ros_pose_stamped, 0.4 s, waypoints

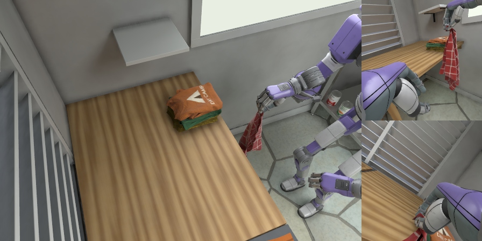R 495 -133 995, 50 -6 -87, 86 -11 50, 0, tips 17 39 123, 21 52 124, 4 46 125, -12 47 121. L 404 168 880, -10 -44 -89, -84 51 -16, 24, tips 15 -28 125, 21 -66 125, 4 -66 125, -12 -66 122. Base. Camera 1054 416 1823, -22 -58 -78, -93 36 0
right_pose: {position: {x: 0.4953, y: -0.1331, z: 0.9954}, orientation: {x: 0.724, y: 0.639, z: 0.172, w: 0.195}}
right_gripper: {position: 0.0000}
right_thumb: {thumb_x: 0.0170, thumb_y: 0.0390, thumb_z: 0.1228}
right_index: {index_x: 0.0212, index_y: 0.0519, index_z: 0.1245}
right_middle: {middle_x: 0.0042, middle_y: 0.0455, middle_z: 0.1247}
right_ring: {ring_x: -0.0125, ring_y: 0.0468, ring_z: 0.1214}
left_pose: {position: {x: 0.4043, y: 0.1683, z: 0.8798}, orientation: {x: 0.462, y: -0.856, z: 0.177, w: 0.151}}
left_gripper: {position: 0.0236}
left_thumb: {thumb_x: 0.0147, thumb_y: -0.0275, thumb_z: 0.1247}
left_index: {index_x: 0.0207, index_y: -0.0658, index_z: 0.1254}
left_middle: {middle_x: 0.0041, middle_y: -0.0663, middle_z: 0.1250}
left_ring: {ring_x: -0.0124, ring_y: -0.0663, ring_z: 0.1216}
base: {forward: 0.0000, left: 0.0000, turn_left: 0.000}

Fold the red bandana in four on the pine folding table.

right_pose: {position: {x: 0.5108, y: -0.1181, z: 1.0755}, orientation: {x: 0.702, y: 0.635, z: 0.219, w: 0.236}}
right_thumb: {thumb_x: 0.0169, thumb_y: 0.0508, thumb_z: 0.1184}
right_index: {index_x: 0.0204, index_y: 0.0443, index_z: 0.1214}
right_middle: {middle_x: 0.0042, middle_y: 0.0421, middle_z: 0.1229}
right_ring: {ring_x: -0.0124, ring_y: 0.0473, ring_z: 0.1213}
left_pose: {position: {x: 0.4169, y: 0.1716, z: 0.9063}, orientation: {x: 0.479, y: -0.833, z: 0.210, w: 0.183}}
left_thumb: {thumb_x: 0.0146, thumb_y: -0.0269, thumb_z: 0.1245}
left_index: {index_x: 0.0206, index_y: -0.0665, index_z: 0.1256}
left_middle: {middle_x: 0.0041, middle_y: -0.0662, middle_z: 0.1250}
base: {forward: 0.0001, left: -0.0003, turn_left: 0.000}
